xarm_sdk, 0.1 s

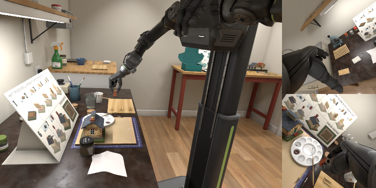R 394 -256 164, 0 0 -100, 97 -25 0, 6, tips 12 25 104, 13 50 105, 5 37 59, -8 34 52, -18 33 47. L 399 374 486, 0 0 -100, -100 0 0, 81, tips 13 10 103, 18 -89 104, 3 -90 105, -11 -90 102, -24 -88 86. Base. Camera 667 704 478, -39 -87 -31, -92 39 7
right.set_servo_cartesian([393.6, -255.9, 163.7, 180.0, 0.1, 75.4])
right.set_gripper_position(66)
right.move_thumb(12.4, 24.5, 104.4)
right.move_index(13.4, 49.8, 105.3)
right.move_middle(5.3, 37.0, 58.6)
right.move_ring(-8.5, 33.8, 52.2)
right.move_little(-18.0, 33.0, 47.2)
left.set_servo_cartesian([398.7, 373.5, 486.5, 179.9, 0.0, -90.0])
left.set_gripper_position(850)
left.move_thumb(12.6, 10.4, 103.3)
left.move_index(17.7, -89.1, 104.2)
left.move_middle(3.4, -89.6, 105.2)
left.move_ring(-10.5, -90.1, 102.1)
left.move_little(-23.6, -87.9, 85.7)
base.move(0.0, 0.0, 0.0)

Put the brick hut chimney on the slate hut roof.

right.set_servo_cartesian([443.4, -187.7, 165.2, 179.7, -0.2, 75.4])
right.set_gripper_position(0)
right.move_thumb(13.4, 28.7, 103.7)
right.move_index(13.8, 45.3, 104.9)
right.move_middle(5.2, 36.7, 59.1)
right.move_ring(-8.6, 34.0, 52.1)
right.move_little(-17.7, 33.0, 47.0)
left.set_servo_cartesian([398.8, 373.7, 486.4, 179.9, -0.1, -90.0])
base.move(-0.1, -0.1, 0.0)
